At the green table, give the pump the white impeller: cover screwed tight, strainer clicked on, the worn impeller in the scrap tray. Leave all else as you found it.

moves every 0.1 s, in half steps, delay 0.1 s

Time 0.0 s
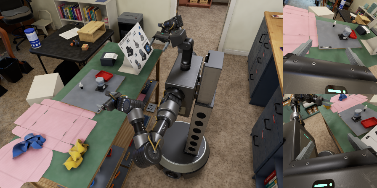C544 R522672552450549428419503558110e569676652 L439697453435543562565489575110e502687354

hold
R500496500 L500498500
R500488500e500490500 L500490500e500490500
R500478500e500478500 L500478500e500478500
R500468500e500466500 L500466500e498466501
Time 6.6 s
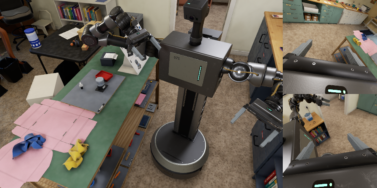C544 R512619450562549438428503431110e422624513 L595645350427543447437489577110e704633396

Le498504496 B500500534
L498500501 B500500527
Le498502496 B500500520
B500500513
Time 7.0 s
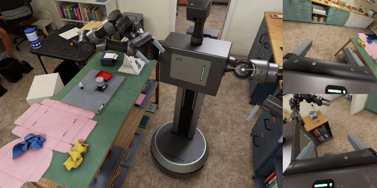C544 R517619443568549445436503423110e421624497 L610645353433543439430489570110e714633410

R496500502 L497500499e498510490 B500500506
Le498508492 B505500502
B516500500
R498500496 L498500496 B530500500
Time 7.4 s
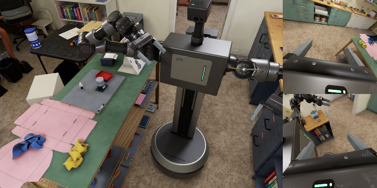C544 R518619442569549447438503422110e420624493 L614645354434543438428489568110e715635411

B542500499
B552500499
B558500499
B562500500
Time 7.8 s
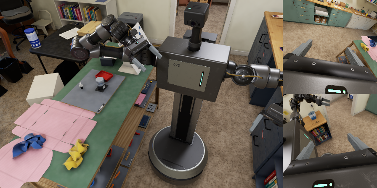C544 R511619426569549447437503422110e413624478 L607644338435543438428489568110e708634396

B564500500
B561500500
B556500500
B547500500
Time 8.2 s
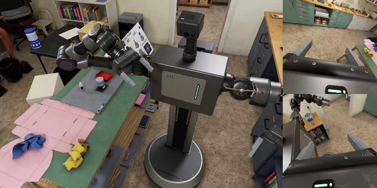C544 R500619402569549447438503422110e402624454 L595645314435543438428489568110e697634372

B536500500
B523500500
hold
B501500496
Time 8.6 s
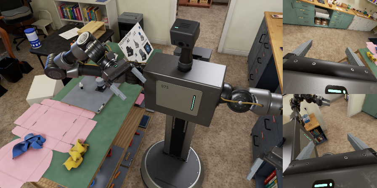C544 R493620386569549447438503422110e396624439 L588645298435543438428489568110e690634357

B500500490
B500500481
B500500473
L494502496 B500500465
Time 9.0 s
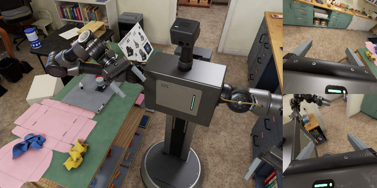C544 R492619389567549445435503424110e396624443 L585644298433543439430489570110e688634353

Re499498512 B500500458
B499500452
B500500446
R499500503 B500500440
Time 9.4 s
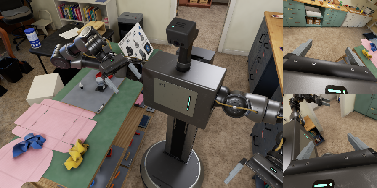C544 R486619396560549437427503432110e397623463 L567645295426543448439489578110e677633338

B500500434
Re502498508 L497500499 B500500430
B500500426
B500500421
